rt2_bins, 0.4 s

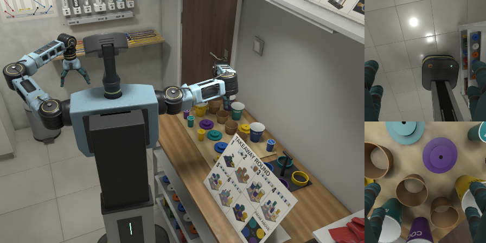R 427 -574 159, -1 1 -100, 64 77 1, 110, tips 19 -63 131, 19 63 131, -19 63 131, -19 -63 131. L 524 181 330, 0 0 -100, 0 -100 0, 112, tips 19 66 131, 19 -66 131, -19 -66 131, -19 66 131. Base. Camera -1033 -1 1207, 77 -19 -61, -23 -97 2

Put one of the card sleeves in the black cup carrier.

0 132 107 85 128 128 120 4 128 128 128 128 128 128 128 128 128 128 128 128 128 128 128 128 128 128 0 128 128 128 128 128 128 128 128 128 128 128 128 128 128 128
